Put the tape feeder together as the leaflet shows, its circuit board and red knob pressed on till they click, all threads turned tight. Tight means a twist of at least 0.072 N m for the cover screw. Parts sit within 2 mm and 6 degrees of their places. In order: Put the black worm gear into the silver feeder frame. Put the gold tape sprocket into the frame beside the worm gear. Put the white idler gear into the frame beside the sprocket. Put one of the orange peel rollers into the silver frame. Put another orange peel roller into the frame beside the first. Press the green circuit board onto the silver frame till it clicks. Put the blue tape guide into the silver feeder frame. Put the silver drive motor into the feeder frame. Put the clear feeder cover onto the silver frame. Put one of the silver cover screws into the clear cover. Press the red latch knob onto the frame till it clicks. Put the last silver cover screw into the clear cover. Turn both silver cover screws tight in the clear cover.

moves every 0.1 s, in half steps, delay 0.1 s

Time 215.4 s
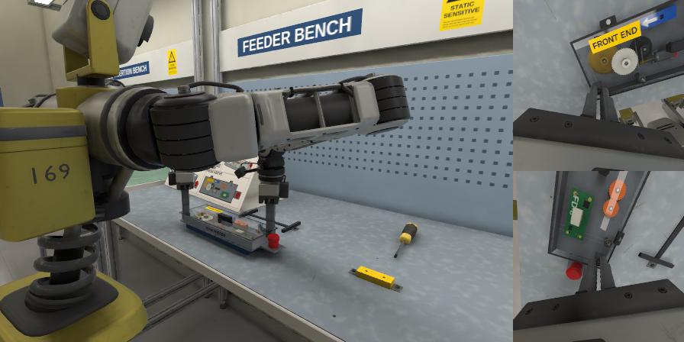C511 R508570426500600500526500596008e548493369 L446570458500600500517500401008e385482480

R502504498500618500500e500500500 L500504500500614500500e496504502
R502504498500618500500 L500504500500614500500
R502504498500616500500 L500504502500614500500
R502504498500616500500e500500500 L500504502500614500500e500502500
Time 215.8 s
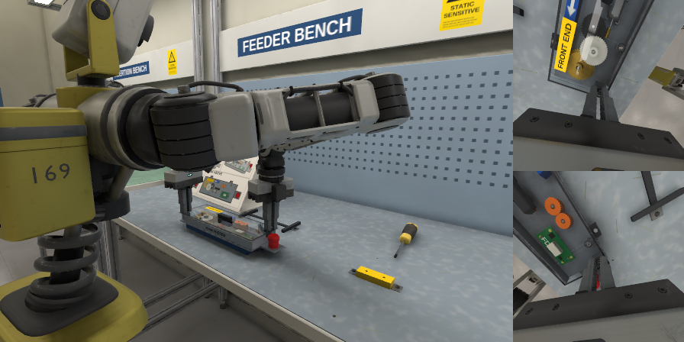C511 R509570426500600500591500542008e548493369 L445570458500600500436500423008e385483481

R500504498500616500500 L500504502500614500500
R500504498500618500500 L500504502500614500500
R500504498500618500500e500500500 L500504502500614500500e502504500
R500504498500616500500 L500504502500614500500
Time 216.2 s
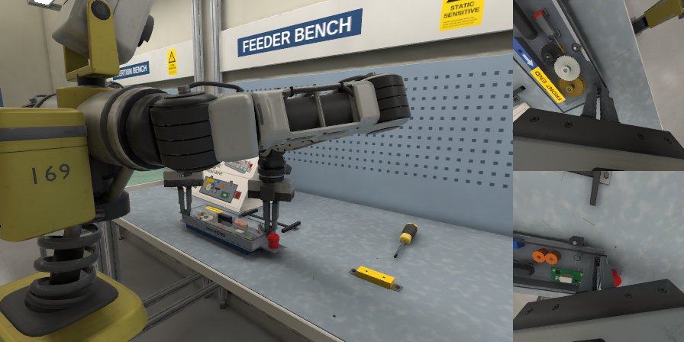C511 R509570426500600501591500458008e548493369 L445570458500600500400500498008e384484481

R500504498500616502500 L500504502500614500500
R500506498500616502500e500500500 L500504502500614500500e504504500
R500506498498616500500 L500504502500614500500
R500506498498616500500 L500504502500614500500
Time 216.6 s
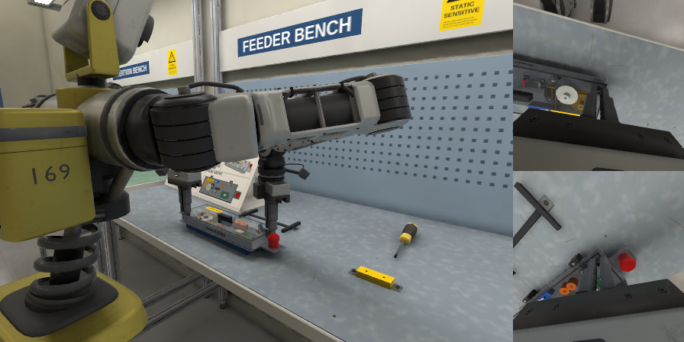C511 R509570426500600501528501404008e548493369 L445570458500600500434500575008e384485481

R500506498500616500500 L500504500500614500500e502504500
R500506500500610500500 L502504500500606500500
R500506500500570500500e498500504 L502506500500566500500
hold
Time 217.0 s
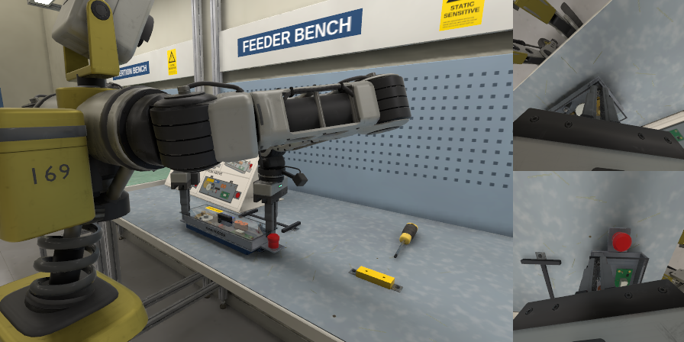C511 R509570425500600500447500415008e548493369 L445570458500600500511500599008e384485481

hold
R500506500500502500500 L500504500500500500500
hold
R500506500500494500510 L500504500500492500510
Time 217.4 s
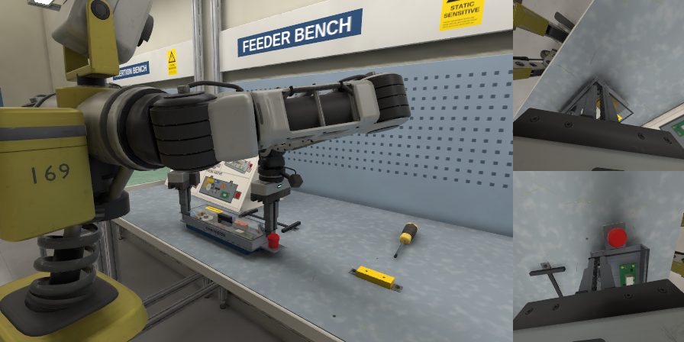C511 R509570425500600500438500422008e548493369 L445570458500600500521500598008e384485481

R500506500500452500509 L502504500500452500509
R498506498500410500500 L500504500500408500500e502500500
R502504500500390500500 L502504502500388500500
R506504500500386500500e500496500 L504504502500384500500e502498500
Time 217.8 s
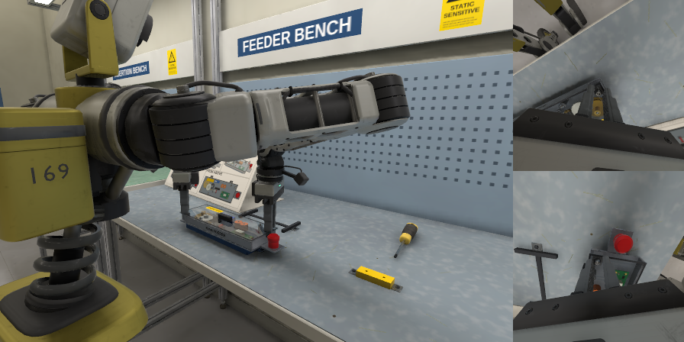C511 R508570425500600500478500402017e548493369 L445570458500600500476500597017e384485481

R504504502500386500500 L506504502500384498500
R500502502500386500500 L502502502500386500500e506494498
R500502502500386500500 L500502502500386500500
R500502502502386500500 L502502502500386500500
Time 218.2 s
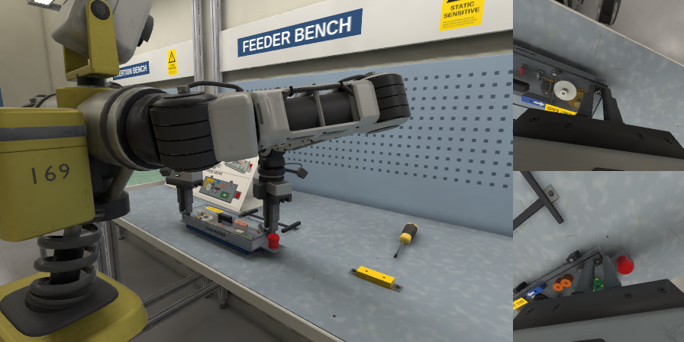C511 R509570425500600499560500420017e548493369 L445570458500600500411500545017e384484481

R500502500502386500500e500498500 L500500502500386500500e498498500
R500502500500386500500 L500502502500386500500
R500502502500386500500 L500502500500386500500e504494498
R500502500500386500500 L500500500500386500500
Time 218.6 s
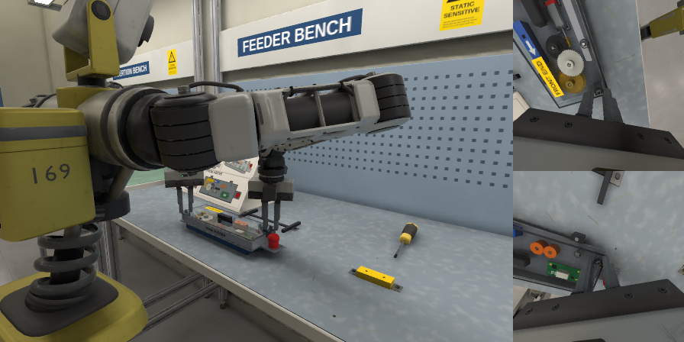C511 R509570425500600500600500493017e548493369 L446570459500600500408500462017e384484481

R500502500500386500500 L500500500500386500500
R500502500500386500500e500496500 L500502500500386500500e502496500
R500502500500386500500 L500502500500386500500
R500502502500386500500 L500500500500386500500
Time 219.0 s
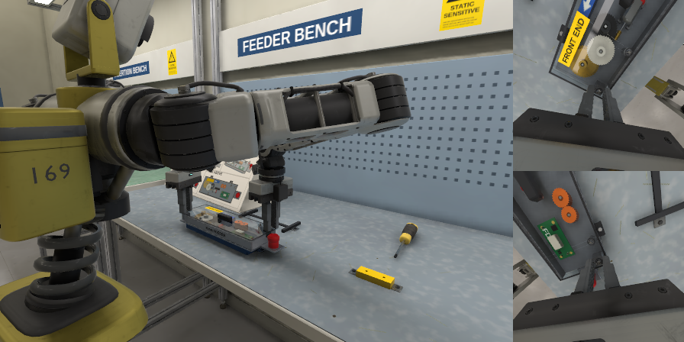C511 R509570425500600500570500571017e548493369 L445570459500600500469500405017e385483481

R500502500500386500500 L500500500500386500500e504494498
R500502500500386500500 L500500500500386500500
R500502500500386500500e500496500 L500500500500386500500
R502502500500386500500 L500502500500386500500
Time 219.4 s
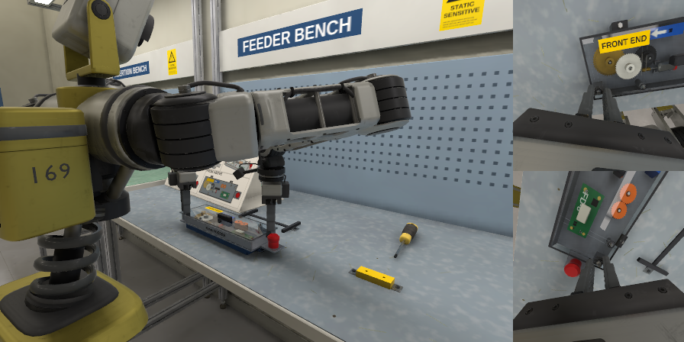C511 R509570425500600500492500600017e548493369 L445570459500600500552500415017e385482480

R502502500500386500500 L500500500500386500500e508492496
R502502500500386500500 L500500498500386500500
R500502502500386500500 L502502500500386500500
R500502502500386500500e498498504 L500502502500386500500
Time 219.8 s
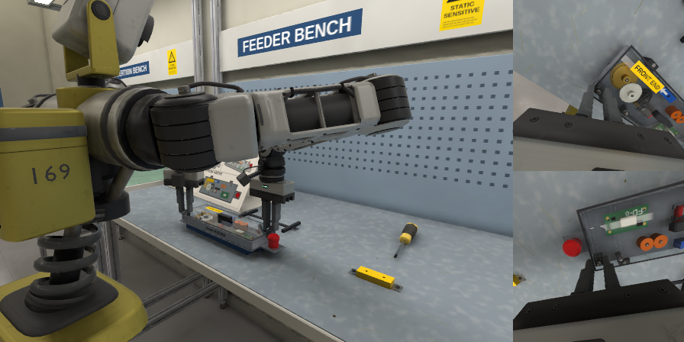C511 R509570425500600500419500559017e548493369 L445570458500600500599500484017e385481480

R500502502500386500500 L500500500500386500500
R500502500500394500483 L500500498500396500483e504494498
R500502500500434500500 L502502500500434500500
R500502500500476500500
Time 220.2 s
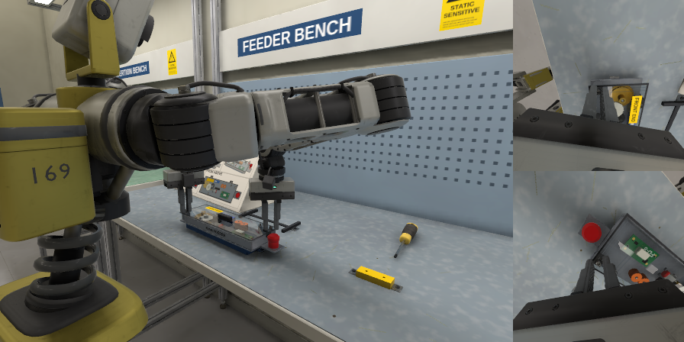C511 R509570425500600500401500483008e548493369 L445570458500600500581500559008e386480480

hold
R500502500500508500500 L500502500500508500500
R500502500500550500500 L500502500500548500500
R500502500500592500500e500496500 L500502500500592500500e500500500
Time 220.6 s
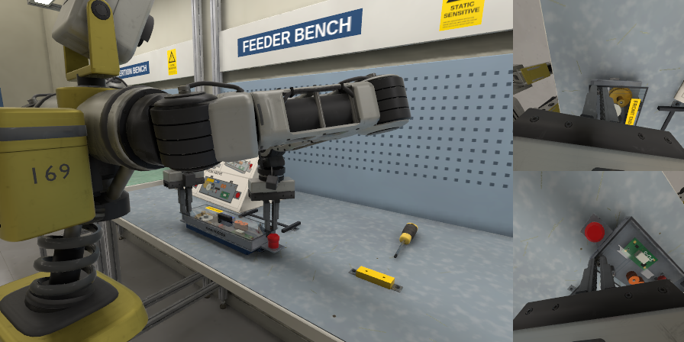C511 R509570425500600500401500485008e548493369 L445570458500600500582500557008e386480480

R500502500500612500500 L500502500500612500500
R500502500500616500500 L500502500500616500500
R500502500500616500500 L500502500500614500500
R502502500500614500500e500496500 L500502500500614500500e502504500
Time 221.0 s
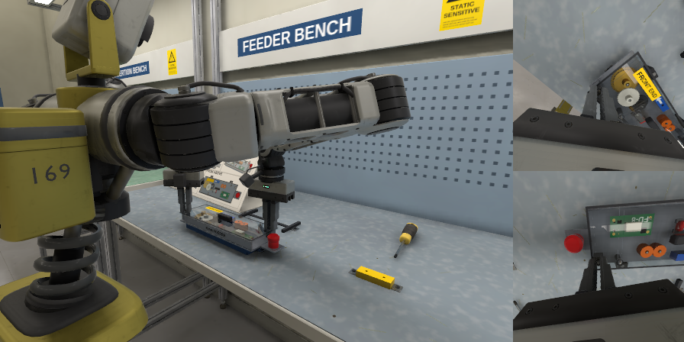C511 R509570425500600500422500562008e548493369 L445570458500600500598500478008e385481480

R502502500500614500500 L500502500500614500500
R502502500500616500500 L500502500500614500500
R502502500500616500500 L500502500500614500500
R502502500500616500500e500498500 L500502500500614500500e500504500
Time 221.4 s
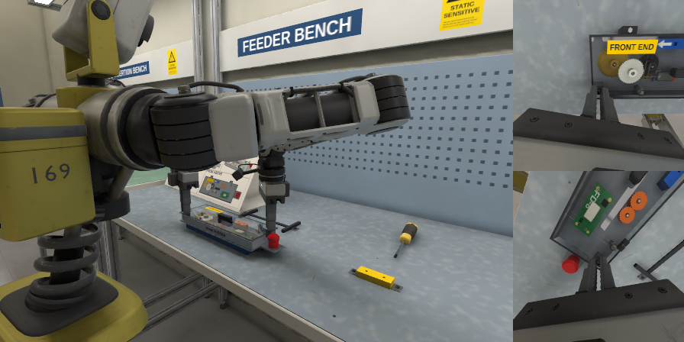C511 R508570425500600500497500600008e548493369 L445570458500600500547500412008e385482480

R502502500500616500500 L500502500500614500500
R502502498500614500500 L500502500500614500500
R502502498500614500500e500498500 L500502500500614500500e498506502
R502502498500614500500 L500502500500614500500
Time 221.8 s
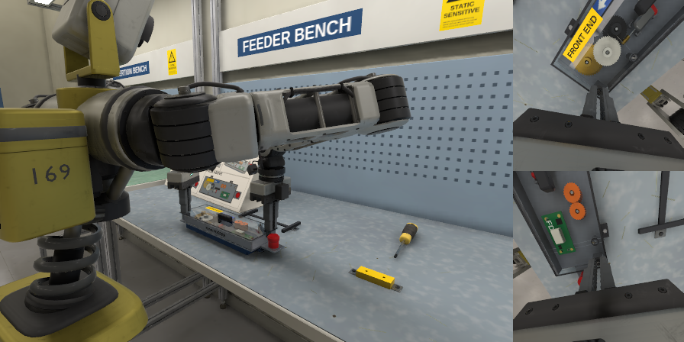C511 R509570426500600500574500567008e548493369 L445570458500600500464500407008e385483480

R502502498500614500500 L500502500500614500500e500500500
R502502498500614500500 L500502500500614500500
R500502498500614500500 L500502500500614500500
R500504498498614500500e498496502 L500502500500614500500e500504502
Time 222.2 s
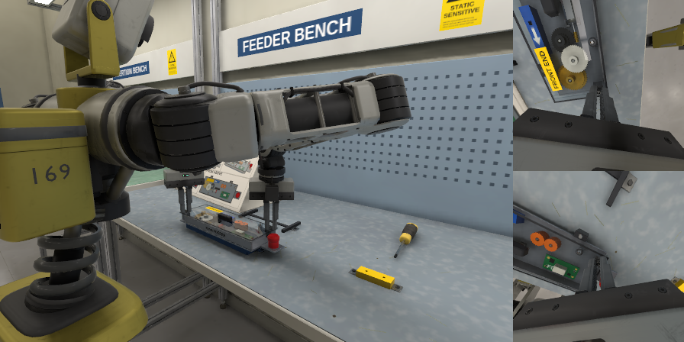C511 R509570426500600501599500488008e548493369 L445570458500600500406500467008e384483481

R500504498498614500500 L500502500500614500500
R500504498500614500500 L500502500500614500500
R500504498500614500500 L500502500500614500500e500502500
R500504498500614500500 L500502500500614500500
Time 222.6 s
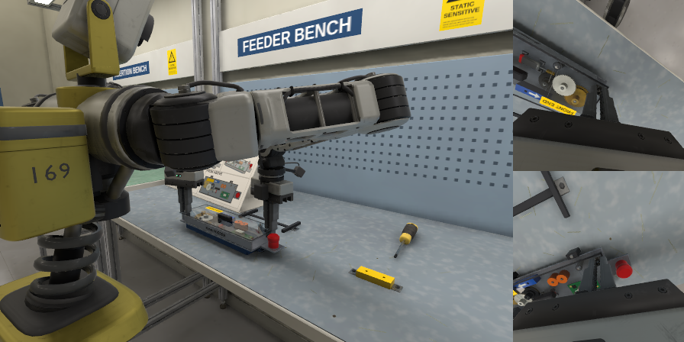C511 R509570426500600500556500417008e548493369 L445570458500600500413500550008e384485481

R500504498500614500500e500498500 L500504500500614500500
R500504498500614500500 L500504500500614500500
R500504500500614500500 L500504500500614500500e502500500
R500504500500608500500 L500504500500606500500
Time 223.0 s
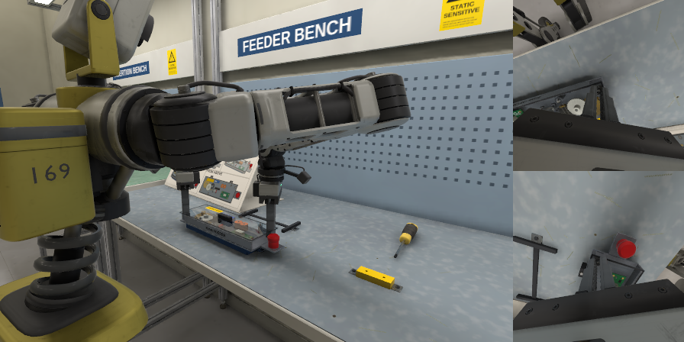C511 R509570425500600500473500404008e548493369 L445570458500600500481500598008e384485481

R500504500500568500500 L500504500500566500500
R500504500500524500500 L500504500500524500500
hold
hold
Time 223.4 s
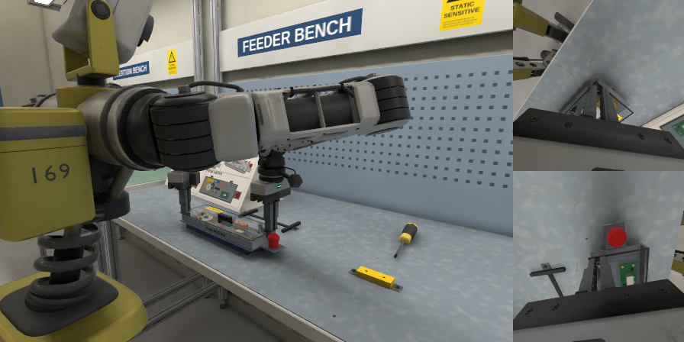C511 R509570425500600500437500423008e548493369 L445570458500600500522500598008e384485481

R500504500500452500510e498494502 L500504500500450500510
R500504500500404500509 L500504500500402500509
R500504498500386500500 L500504500500386500500e502496500
R502504500500384500500 L504502502500384500500
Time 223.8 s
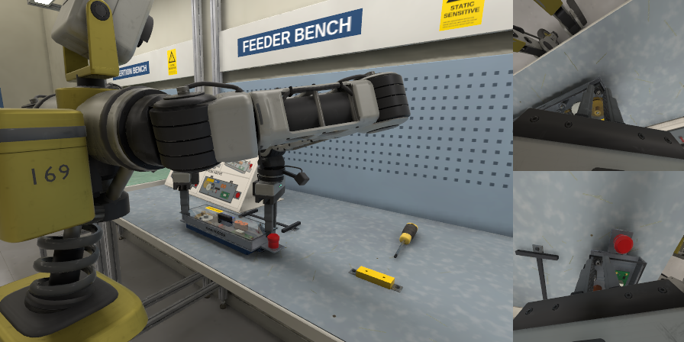C511 R509570425500600500477500403017e548493369 L445570458500600500477500597017e383485481

R502504500500386500500 L502502502500384500500
R500504502500386500500e500500502 L500502502500386500500e504496498
R498502502500386500500 L500502502500386500500
R500502502500386500500 L502502502500384500500
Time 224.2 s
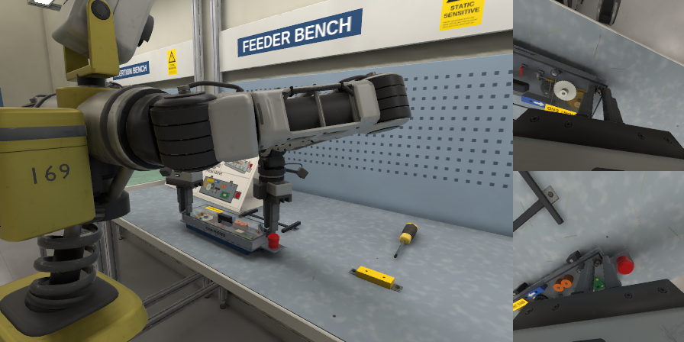C511 R509570425500600500559500419017e548493369 L445570458500600500411500545017e384484481

R500502500500388500500 L500502502500384500500e498498500
R500502500500388500500e500496500 L500502502500386500500
R500502500500386500500 L500502500500386500500
R500502500500386500500 L500502500500386500500
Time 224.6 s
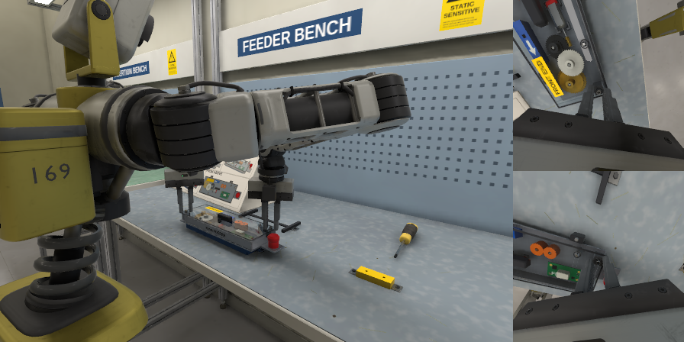C511 R509570425500600500600500491017e548493369 L445570459500600500408500461017e384484481

R500502500500386500500 L500502500500386500500e504494498
R500502502500386500500 L500502500500386500500
R500502500500388500500e498494502 L500502500500386500500
R502502500500388500500 L500502500500384500500
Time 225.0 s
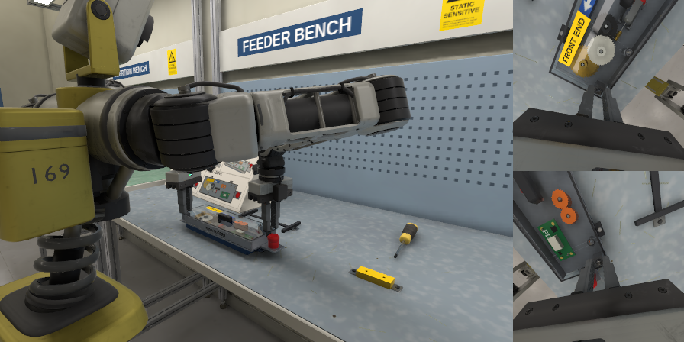C511 R509570425500600500572500570017e548493369 L445570459500600500470500405017e385483480

R502502500500386500500 L500502500500384500500e504494498
R500502500500386500500 L500502498500386500500
R500502500500386500500 L500502500500386500500
R502502500500386500500 L502502500500386500500e504494500
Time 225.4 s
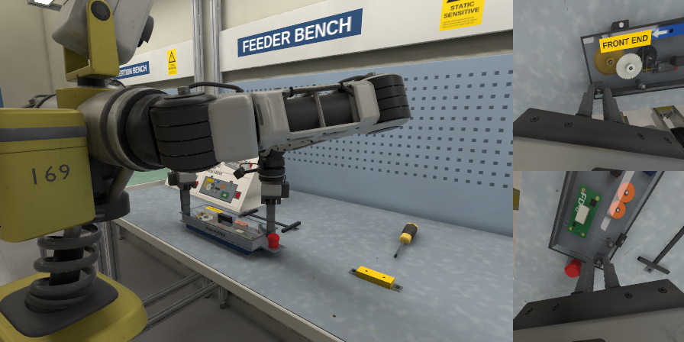C511 R509570425500600500494500600017e548493369 L445570458500600500553500415017e385482480

R502502500500388500500 L502502500500386500500
R502502500500388500500e498496502 L502502500500386500500
R500502502500386500500 L500502500500384500500e502494498
R500502502500386500500 L500502502500384500500
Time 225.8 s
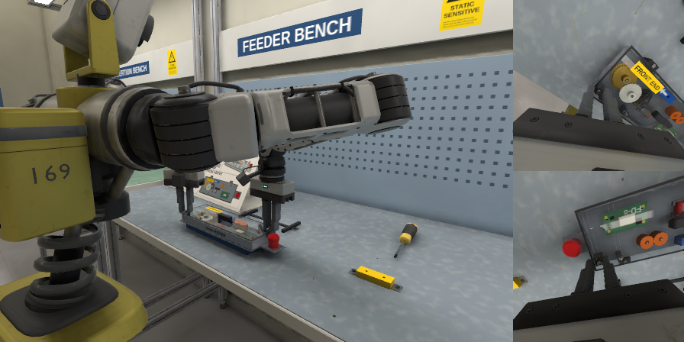C511 R509570425500600500421500561017e548493369 L446570458500600500599500485017e385481480

R500502500500386500500 L500502500500386500500
R500502500500394500483 L500502500500394500483e504494498
R500502500500434500500 L500502500500434500500
L502502500500476500500
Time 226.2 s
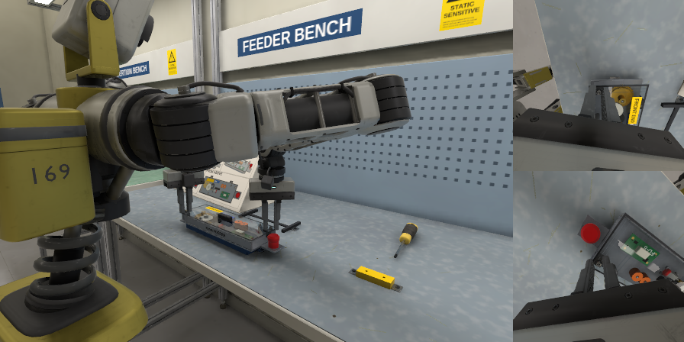C511 R509570425500600500401500487008e548493369 L445570458500600500580500560008e386480480

hold
R500502500500508500500 L500502500500508500500
R500502500500548500500 L500502500500550500500
R500502500500592500500e500496500 L500502500500594500500
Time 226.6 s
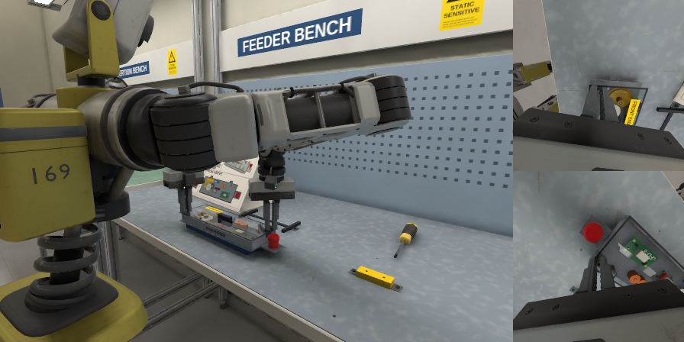C511 R509570425500600500401500489008e548493369 L445570458500600500581500559008e386479479

R500502500500612500500 L500502500500612500500
R500502500500614500500 L500502500500616500500e502504500
R502502500500614500500 L500502500500616500500
R502502500500614500500e500498500 L500502500500616500500
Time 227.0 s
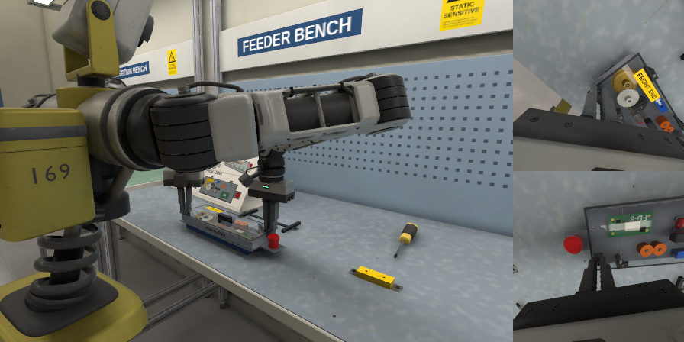C511 R508570425500600500424500565008e548493369 L445570458500600500598500481008e386481480

R502502500500614500500 L500502500500616500500
R502502500500614500500 L500502500500616500500
R502502500500614500500e500500500 L500502500500616500500e500502500
R502502500500614500500 L500502500500616500500
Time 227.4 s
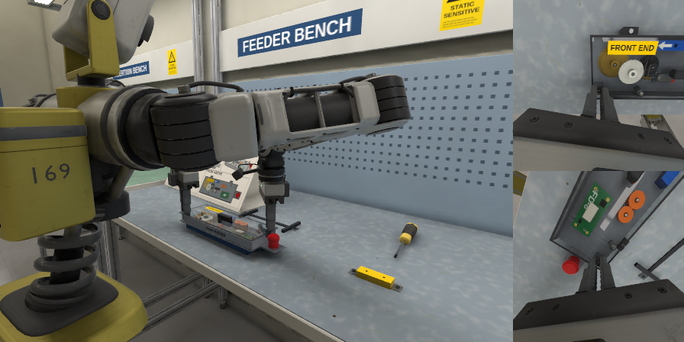C511 R508570425500600500499500600008e548493369 L445570458500600500549500413008e385482480

R502504500500614500500 L500502500500614500500
R502504498500614500500e498498502 L500502500500614500500
R502504498500614500500 L500502500500614500500
R502504498500614500500 L500504500500614500500e502500500
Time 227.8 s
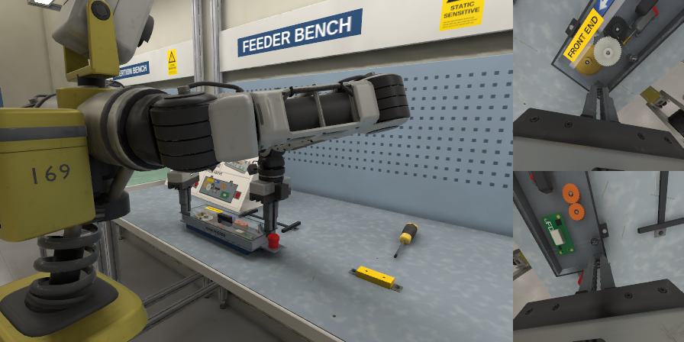C511 R508570426500600500575500566008e548493369 L445570458500600500465500406008e385483480

R502504498500614500500 L500504500500616500500
R502504498500614500500 L500504502500616500500
R500504498500614500500e500500500 L500504502500614500500
R500504498500614500500 L500504502500614500500
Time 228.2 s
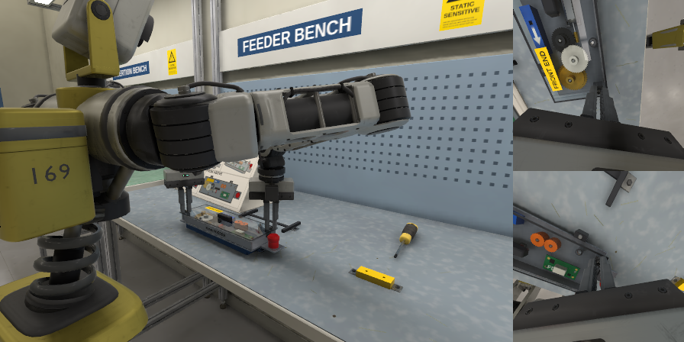C511 R509570426500600501599500487008e548493369 L445570458500600500406500466008e384484481

R500504498498614500500 L500504502500614500500e500502500
R500504498498614502500 L500504502500614500500
R500504498500614502500e498498502 L500504502500614500500
R500504498500614500500 L500504502500614500500
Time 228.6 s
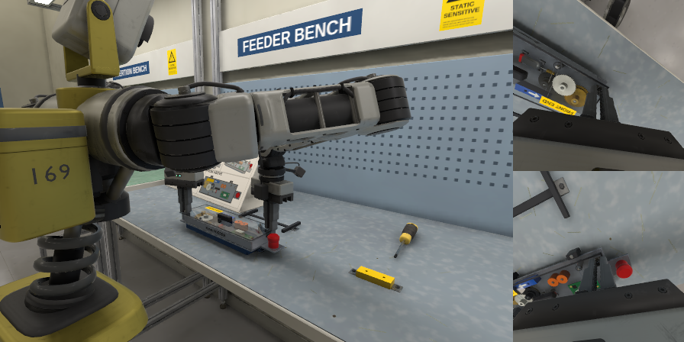C511 R509570426500600500555500417008e548493369 L445570458500600500413500549008e384484481

R500504498500614500500 L500504502500614500500
R500504498500614500500 L500504500500616500500e502502500
R500504498500614500500 L500504500500616500500
R500504500500606500500e498500504 L500504500500606500500
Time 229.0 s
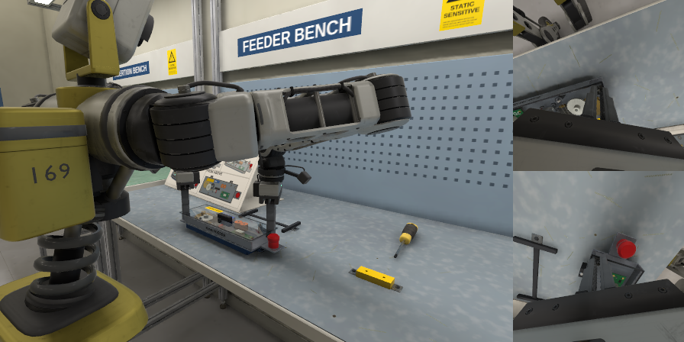C511 R509570425500600500473500404008e548493369 L445570458500600500481500598008e384485481

R500504500500566500500 L500504500500566500500
R500504500500524500500 L500504500500524500500
hold
hold
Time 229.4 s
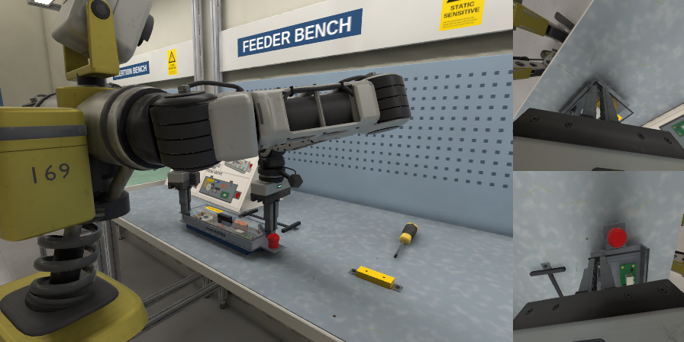C511 R509570425500600500437500422008e548493369 L445570458500600500522500598008e384485481

R500504500500452500510 L500504500500452500510
R500504500500404500509 L500504500500404500509e506496498
R500504500500386500500e498496502 L500504500500386500500
R500504500500386500500 L502504500500384500500
